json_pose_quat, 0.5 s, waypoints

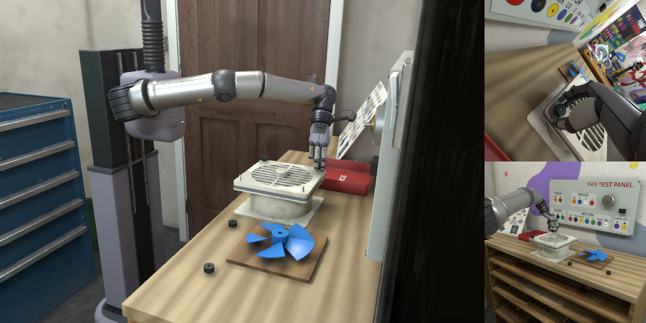R 600 -7 109, 0 0 -100, 10 -99 0, 27, tips 13 20 104, 20 60 105, 5 59 106, -8 33 56. Base. Camera 803 -1007 463, -38 86 -33, 91 41 0
{"arm": {"position": [0.600, -0.007, 0.109], "rotation": [0.000, -0.999, -0.051, 0.000], "gripper": 0.027, "thumb": [0.013, 0.020, 0.104], "index": [0.020, 0.060, 0.105], "middle": [0.005, 0.059, 0.106], "ring": [-0.008, 0.033, 0.056]}, "base": [0.000, 0.000, 0.000]}

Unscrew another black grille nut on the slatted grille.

{"arm": {"position": [0.600, -0.007, 0.111], "rotation": [-0.003, -0.997, -0.077, -0.001], "gripper": 0.013, "thumb": [0.013, 0.027, 0.105], "index": [0.020, 0.051, 0.105], "middle": [0.005, 0.050, 0.106], "ring": [-0.008, 0.033, 0.055]}, "base": [0.000, -0.001, 0.000]}
